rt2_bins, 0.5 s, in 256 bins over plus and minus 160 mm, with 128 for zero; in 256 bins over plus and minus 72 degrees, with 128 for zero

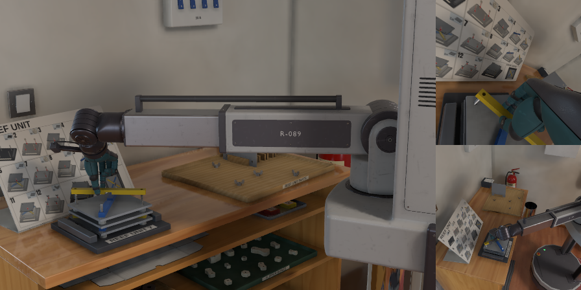R 780 103 118, -1 -7 -100, 44 -90 6, 11, tips 16 34 121, 23 60 122, 7 60 123, -8 28 69, -16 29 61. Base. Camera -170 1301 627, 43 -87 -25, -90 -44 -1

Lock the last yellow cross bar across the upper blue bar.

0 128 128 109 128 128 128 255 128 128 128 128 128 128 128 128 128 128 128 128 128 128 128 128 128 128
